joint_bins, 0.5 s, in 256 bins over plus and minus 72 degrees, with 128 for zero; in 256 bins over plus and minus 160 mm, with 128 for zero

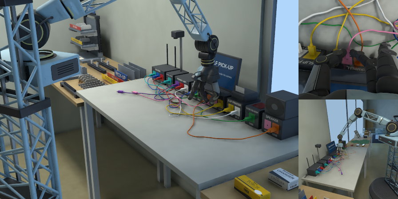R joints 45 62 19 85 -29 34 -83, 717 -408 57, 7 -2 -100, 33 94 0, 7, tips 0 -16 175, 30 101 174, 0 14 178, -30 95 176. Torso joints 633. Base. Camera -932 -1194 705, 78 53 -33, 55 -83 -4

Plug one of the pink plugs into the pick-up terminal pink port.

128 130 129 124 128 130 127 0 128 136 123 128 128 128 128 117 118 128 128 129 128 128 128 128
